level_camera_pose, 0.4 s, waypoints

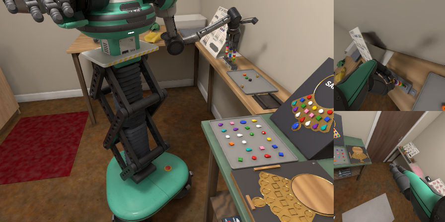R -225 71 418, 0 100 0, 70 0 -72, 30, tips 55 104 74, 27 143 97, 5 153 102, -18 145 97, -40 123 85. L 379 408 1270, -1 100 0, -35 0 -94, 6, tips 15 -35 124, 21 -58 126, 4 -54 124, -12 -50 122, -28 -52 110. Base. Camera 1334, -2 55 84, 100 4 0
R444518354500600500570500428030t500500500i500500500m500500500r500500500l500500500 L595602568499600500465500406006t500500500i500500500m500500500r500500500l500500500 B500500500

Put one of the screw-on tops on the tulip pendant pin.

R444518355500600500570500428029m500500499 L595602568499600501426500432000t502487496i500511496m500502499l501499500
